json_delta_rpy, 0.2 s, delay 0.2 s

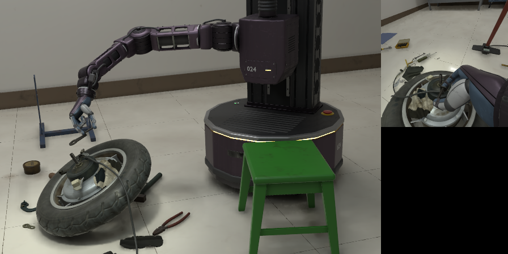R 550 -433 303, 19 65 -73, 75 -58 -33, 18, tips 14 16 105, 12 58 105, 6 37 55, -8 35 49, -18 33 45. Camera 1852 736 877, -81 -48 -32, -50 87 -4

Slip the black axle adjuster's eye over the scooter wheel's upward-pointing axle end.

{"arm": {"position": {"x": 12.8, "y": 5.2, "z": -4.9}, "rotation": {"roll": 0.0, "pitch": 0.4, "yaw": 0.2}, "grip": 0.05}}
